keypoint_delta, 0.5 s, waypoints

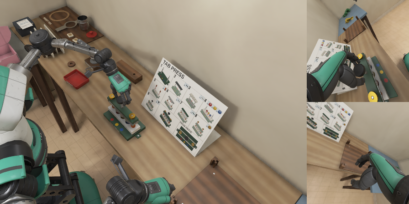R 12 806 277, 1 100 0, 91 0 41, 50, tips 15 14 124, 24 79 126, 7 79 126, -10 40 66, -21 39 59. L -151 878 755, -1 100 1, -73 -1 69, 51, tips 15 -13 124, 24 -80 125, 6 -79 126, -10 -41 63, -22 -40 57. Base. Camera 1064, 0 77 64, 100 0 0

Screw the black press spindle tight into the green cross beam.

R500500500496501498504501502t500500500i500500500m500500500r500500500l500500500 L499499501481502433525500563t500500500i500500500m500500500r500500503l501500503 B500500500
